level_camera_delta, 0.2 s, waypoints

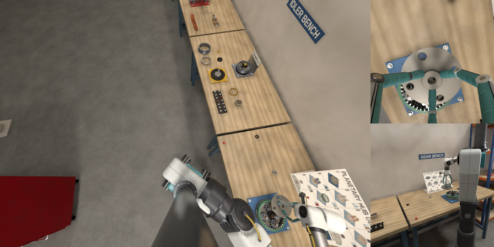R 593 975 -163, 0 100 1, 79 0 -61, 33, tips 0 -23 198, 18 11 199, -21 12 199. Base. Camera 1124, -1 93 37, 100 1 0

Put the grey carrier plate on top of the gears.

R477494439499508501485t499531489i462476481m541474479 B500500500
